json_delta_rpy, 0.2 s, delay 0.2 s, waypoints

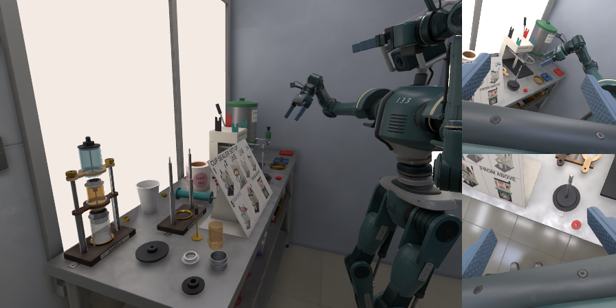R 413 -315 365, 54 12 -83, 18 -98 -2, 110. L 355 253 617, 32 -94 -9, -93 -33 19, 110. Base. Camera 743 952 508, -2 -97 -26, -100 2 0

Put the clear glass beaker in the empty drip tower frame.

{"right": {"position": {"x": 7.7, "y": -12.2, "z": -4.0}, "rotation": {"roll": -0.9, "pitch": -2.0, "yaw": -10.0}}, "left": {"position": {"x": 0.2, "y": -0.2, "z": 0.5}}}
